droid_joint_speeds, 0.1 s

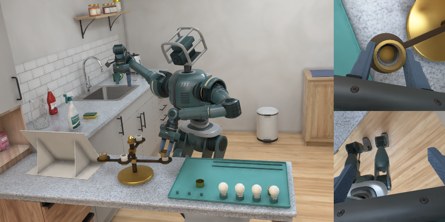R joints 154 55 -115 108 -48 108 -129, 330 -262 437, 0 0 -100, 0 -100 0, 110. L joints 93 57 -102 126 -120 72 74, 457 203 148, 46 -2 -89, -3 -100 1, 42. Torso joints 423. Base. Camera 1530 1430 920, -64 -70 -32, -72 69 -9

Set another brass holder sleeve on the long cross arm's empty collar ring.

[0.00, 0.00, 0.00, 0.00, 0.00, 0.00, 0.00, 0.00, -0.05, -0.01, -0.02, -0.01, -0.07, -0.03, 0.02, 0.71, 0.000, 0.000, 0.000, 0.00]
